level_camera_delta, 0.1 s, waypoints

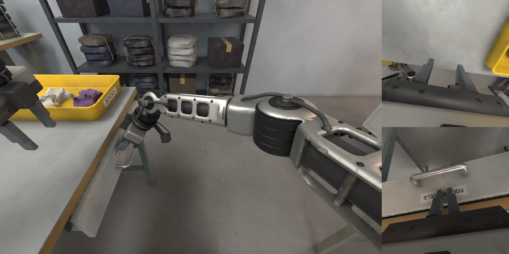R -219 386 368, -64 77 1, -1 0 -100, 11. L -318 231 255, 0 99 10, 2 -10 99, 52. Base. Head 0 40. Camera 1075, 0 65 76, 100 0 0

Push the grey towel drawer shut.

R490499500500500501499 L500500500502500500500 B500500500 E498495
